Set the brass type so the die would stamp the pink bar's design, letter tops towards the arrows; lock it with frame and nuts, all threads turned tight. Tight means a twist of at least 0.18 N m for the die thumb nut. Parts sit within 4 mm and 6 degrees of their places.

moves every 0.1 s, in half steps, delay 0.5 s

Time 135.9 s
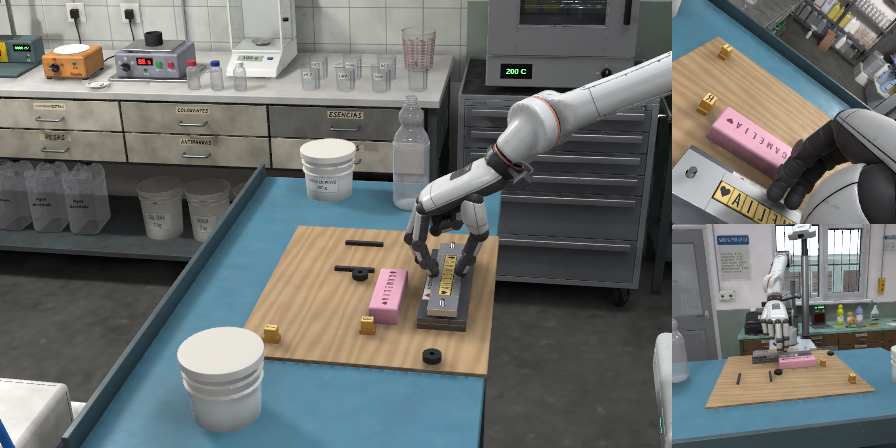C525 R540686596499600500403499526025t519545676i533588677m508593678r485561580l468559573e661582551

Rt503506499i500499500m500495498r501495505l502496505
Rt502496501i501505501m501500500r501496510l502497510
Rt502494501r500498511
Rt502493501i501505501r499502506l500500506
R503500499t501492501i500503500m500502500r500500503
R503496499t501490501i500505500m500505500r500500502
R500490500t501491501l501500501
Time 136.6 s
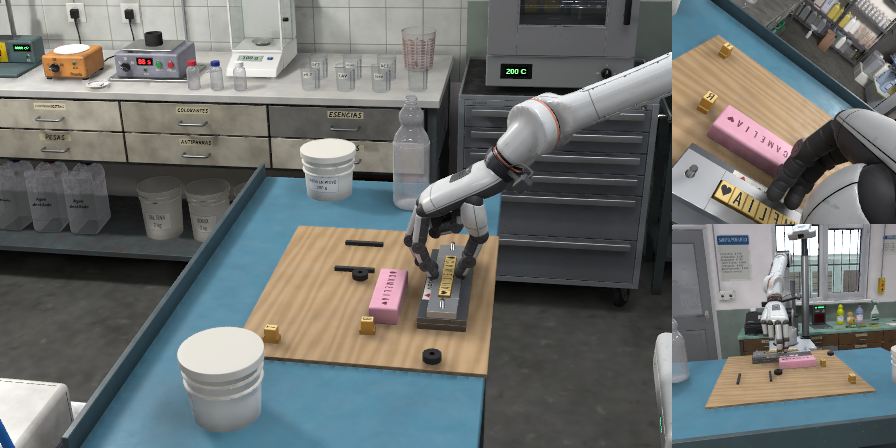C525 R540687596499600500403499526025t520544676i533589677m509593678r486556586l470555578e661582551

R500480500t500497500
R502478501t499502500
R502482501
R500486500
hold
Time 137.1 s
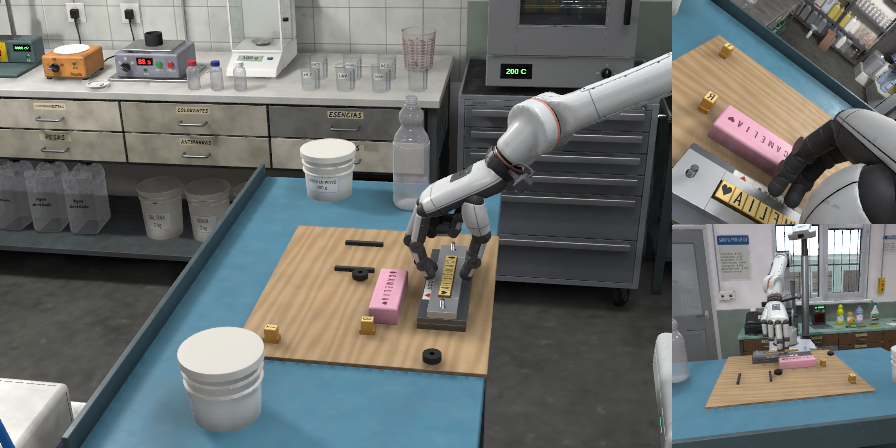C525 R540686596499600500403499526043t522533677i534597678m509597678r486557594l469555584e661582551

hold
hold
hold
hold
R499500502
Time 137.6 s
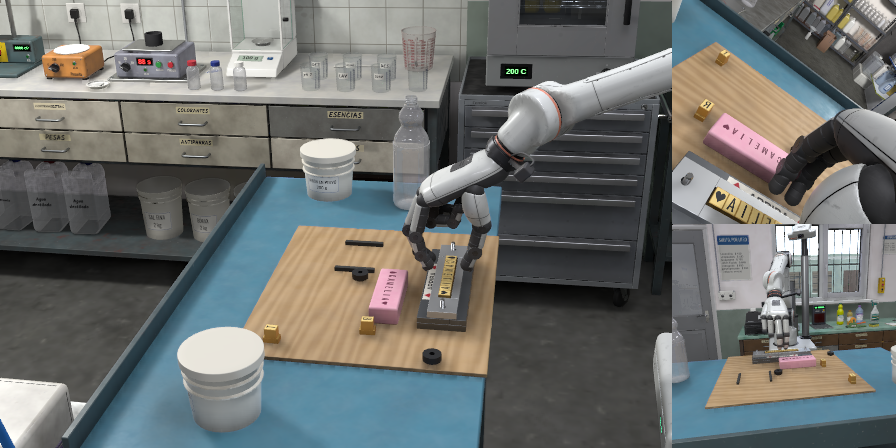C525 R540682596498600501403498526042t521535677i534598678m509598678r486557594l470555585e663582550

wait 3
Rt500498500i500503501m499498499
Rt500487502i498517503m498484489
Rt500469502i495529503m498472467
Rt501462500i492537499m500468443
Rt500463496i490530496m501482444
Rt500478496i493521495
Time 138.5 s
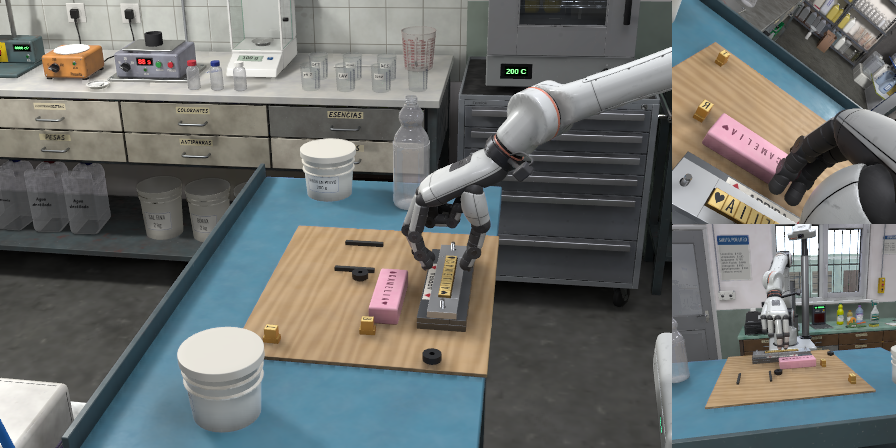C525 R540682596499600500403498526042t521535677i534598678m509598678r486557594l470555585e662582551

Rm501499486
Rm500499495
Rt500501500i499500500
R500498494500498500500t500507501i499494502m500500499
R497498481500496500500t500512501i500489502
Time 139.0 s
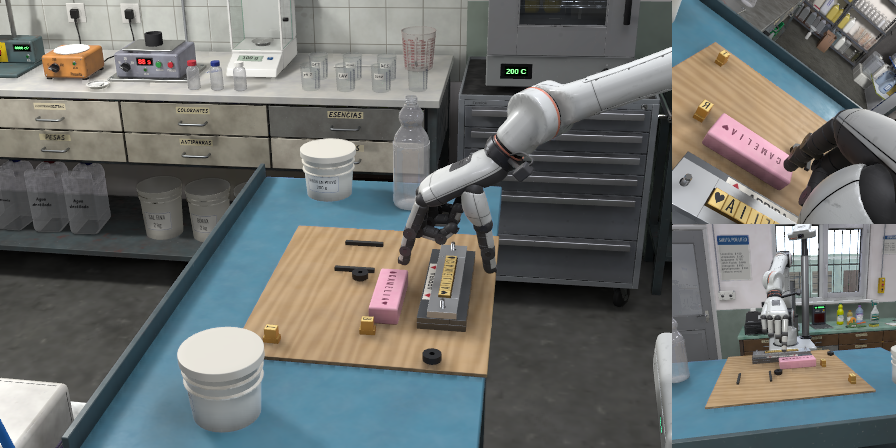C525 R540682596498600500403498526095t521487676i523645678m508562610r486557594l470555585e662582550

R494496457502492505500t500515501i500489501
R491496432504488512500t500513500i500489500
R486496410504484517500t500512500i500490500
R483498396501480518500t500512500i500488500
R480504389498480510500t500513500i500489500
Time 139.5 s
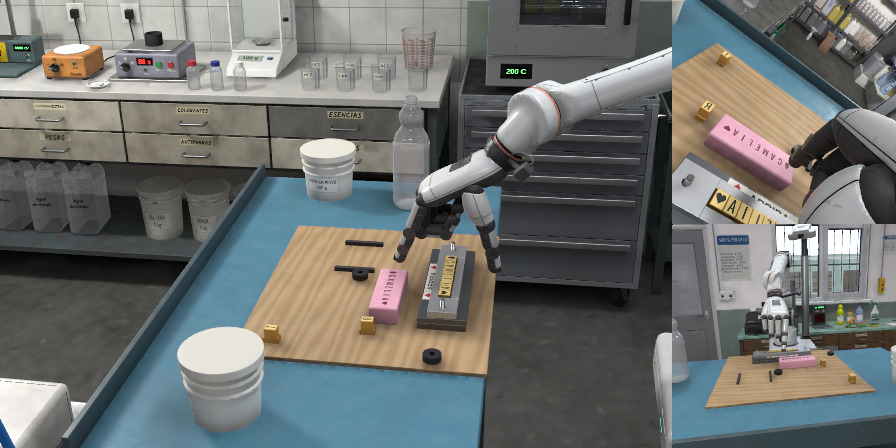C525 R540682595499600501403498524088t521492676i521642678m509561605r486557594l470555585e663582551

R477512385496480499500t500511500i500489500
R475520391496482488500t500510500i500489500
R477526402496482483500t500509500i500489500
R483526424496484488500t500498500i500500499
R490520451496490494500t501509499i501490499m500500498r500501498l500500498
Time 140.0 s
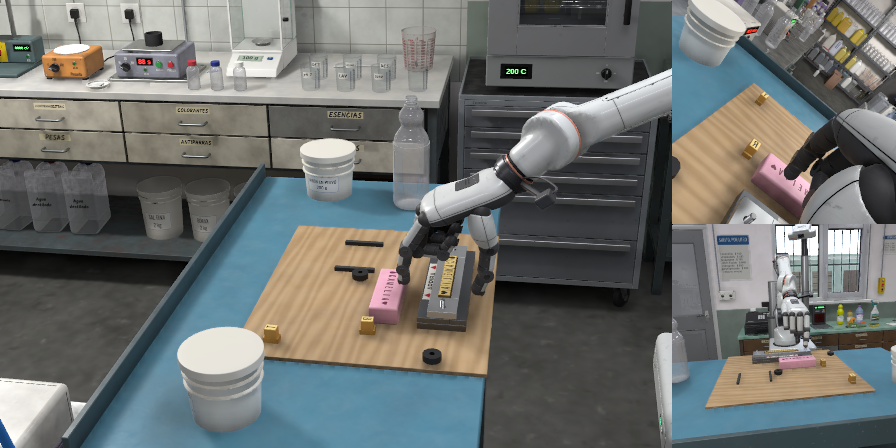C525 R535682573487599503401487511061t521511677i521625678m509561605r486557594l470555585e670584550

R495510474496494499500t500501500i500497500m500501500r500501500l501500500
R499504491t500504500i500496500l500500501
Rt500507499i500493499m500500501r500499500l501500500
Rt501521497i502480497m500500496r500500496l500500497
Rt500504500i500497500m500499500r500499500l500500499
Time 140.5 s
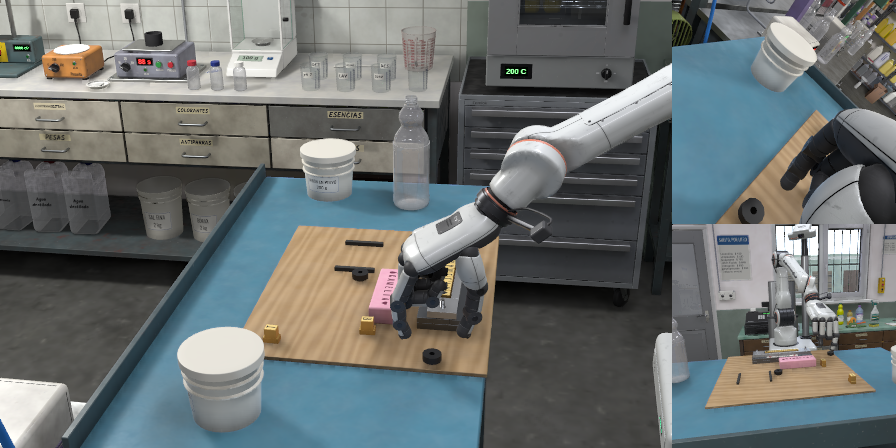C525 R530688548497600501400497495044t522522677i522612678m509562605r486557594l470555584e660582555

R498502499t500504500i500497500m500500496r500501497l500501497
R494510498t499496502i498504502m500500503r500500503l500500502
R494518498t499501501i499499501r500500502
R498522499500502500500t499502501i499498501
R502518501t500505500i500495500
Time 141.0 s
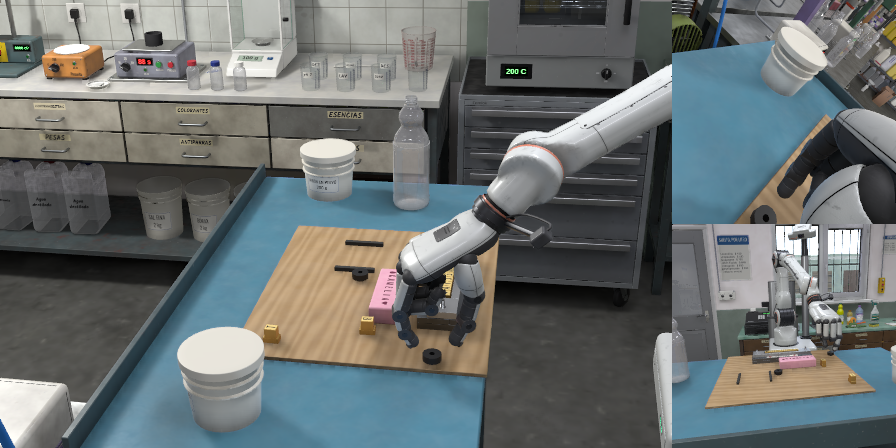C525 R530689546497600500400497494018t522539675i523594676m509562603r486557591l470555583e659582555

R502514501t500505500i500495500
R502508501t500505500i500494500
R500504500t500504500i500495500
Rt500505500i500494500
Rt500506500i500494500
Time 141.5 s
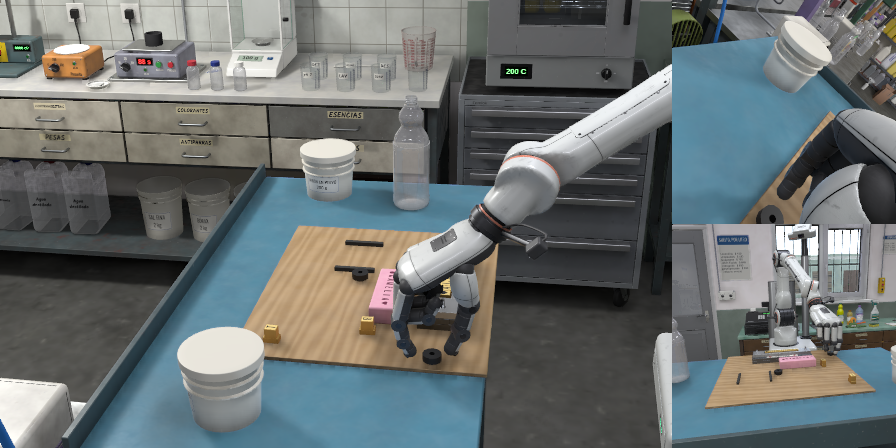C525 R529693546497600500400497495020t521538677i522597678m509562605r486557594l469555584e655582555

Rt500507500i500494500
Rt500504499i500498500
Rt501508497i501495498m500500499r500500499l501500499
Rt501512496i501491497m500500496r500500496l501501496
Rt501516496i501489497m500499495
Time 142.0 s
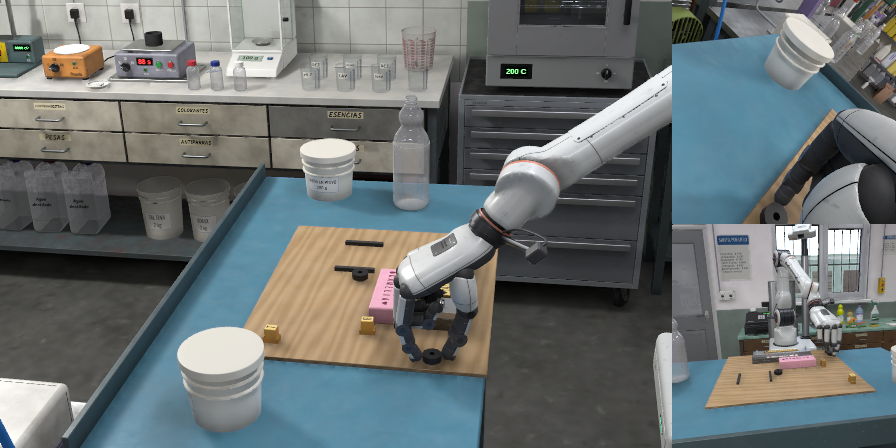C525 R529694546498600500400498495013t521541678i522589679m509562605r486557594l469555585e655582555

Rt501515496m500500495r500500496l501501496
Rt501514497m500500495r500500496l501501497
Rm500500496r500500496l501501497
R501490503m500500496r500501496l500501497
R501472503m500500496r500501496l500500497
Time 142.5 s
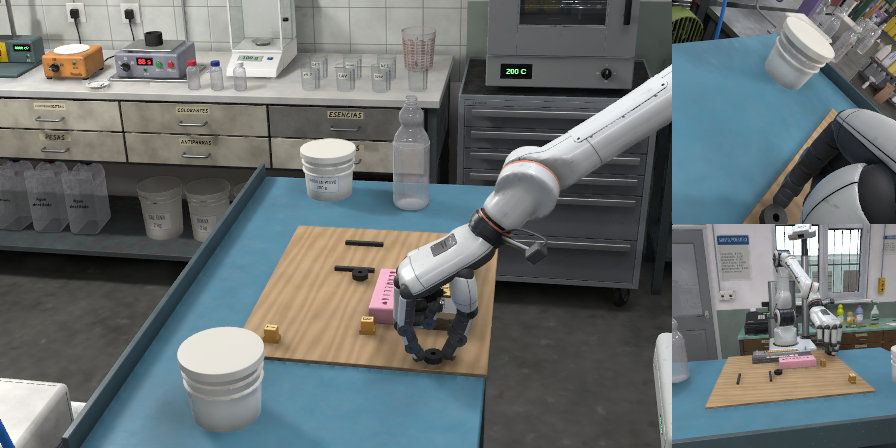C525 R529694546498600500400498495011t521542677i522586678m509562602r486557590l470556581e655582555

R503448514m500500496r499501496l500501497
R507434531t502513497m500500496r499501496l500501497
R515442554499500502500m500500496l500501497
R521468575499500504500m500501496r500502498l500501498
R523490587
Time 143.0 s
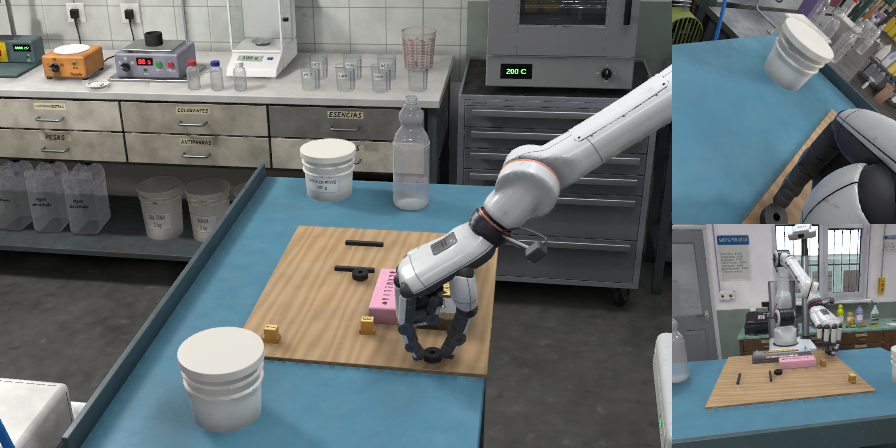C525 R529692546497600500400497495010t521543677i522586678m509562596r487558585l470558576e656582555

R521500586501500498500
R517504569501500496500m500501499r499502499
R511504543501500496500
R506502522
hold
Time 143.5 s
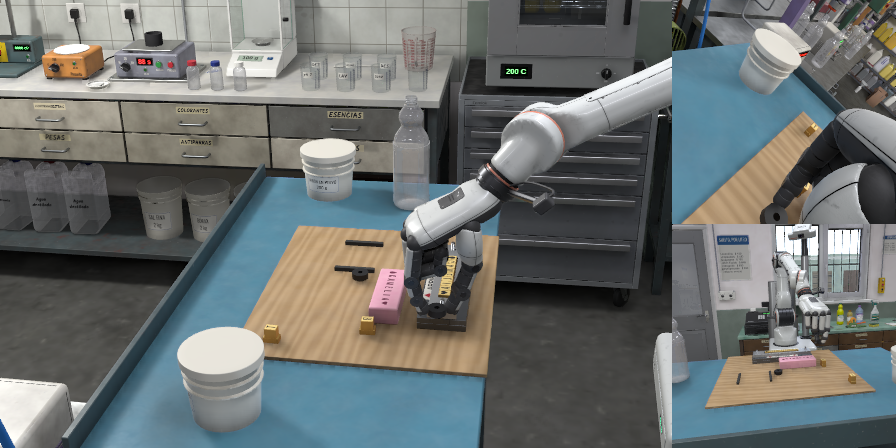C525 R532680559495600499400495495010t521543677i522587678m509563590r486559580l469559573e664583554

R501500503501500498500
hold
hold
R500502500
R499506502
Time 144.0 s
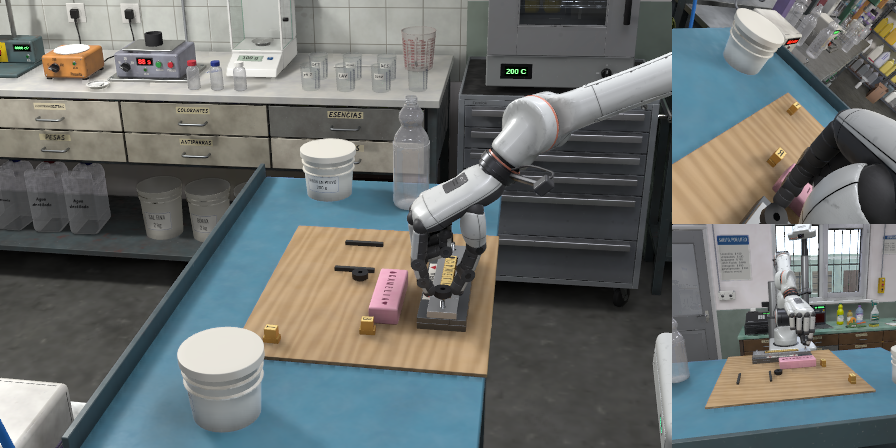C525 R535681572497600499400497495011t521543677i522587678m509564589r485561580l469559572e664583552

R501510503
R501510503
R501510503
R502510501499500502500
R502508501
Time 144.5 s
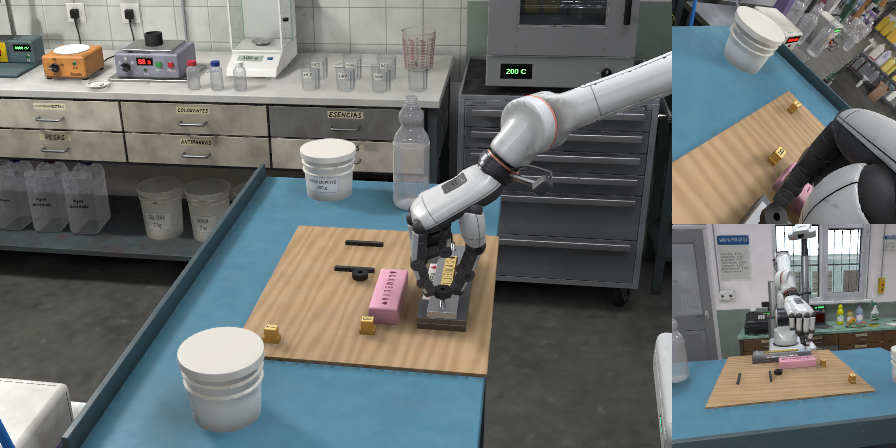C525 R535682572498600499400497495011t521543677i522587678m509564589r485561580l469559572e663582552

hold
hold
hold
Rt501511497i501491497
Rt501505499i501496499
